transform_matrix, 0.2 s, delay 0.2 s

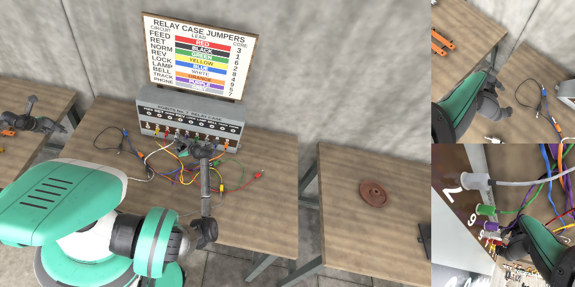R 613 -106 942, 62 78 2, -5 7 -100, 13, tips 15 28 125, 14 68 126, 6 44 74, -10 40 66, -21 39 59. L 466 387 1024, 23 -70 -68, -59 -65 47, 27, tips 15 -17 125, 15 -76 125, 7 -43 74, -10 -40 66, -21 -39 59. Base. Camera -197 -328 2055, 60 2 -80, 18 -98 11
right matrix: 0.780 -0.054 0.624 0.613 -0.620 0.071 0.781 -0.106 -0.087 -0.996 0.021 0.942; gripper: 0.013; thumb: 0.015 0.028 0.125; index: 0.014 0.068 0.126; middle: 0.006 0.044 0.074; ring: -0.010 0.040 0.066; little: -0.021 0.039 0.059
left matrix: 0.775 -0.591 0.225 0.466 -0.295 -0.653 -0.697 0.387 0.559 0.474 -0.680 1.024; gripper: 0.027; thumb: 0.015 -0.017 0.125; index: 0.015 -0.076 0.125; middle: 0.007 -0.043 0.074; ring: -0.010 -0.040 0.066; little: -0.021 -0.039 0.059
base: 0.000 0.000 0.000

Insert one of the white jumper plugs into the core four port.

right matrix: 0.774 -0.045 0.632 0.612 -0.628 0.070 0.775 -0.109 -0.079 -0.997 0.027 0.941; gripper: 0.019; thumb: 0.015 0.020 0.124; index: 0.015 0.071 0.125
left matrix: 0.753 -0.629 0.195 0.468 -0.340 -0.625 -0.703 0.380 0.564 0.462 -0.684 1.024; gripper: 0.028; thumb: 0.015 -0.018 0.125; index: 0.015 -0.076 0.126; middle: 0.007 -0.043 0.073
base: 0.000 0.000 0.001
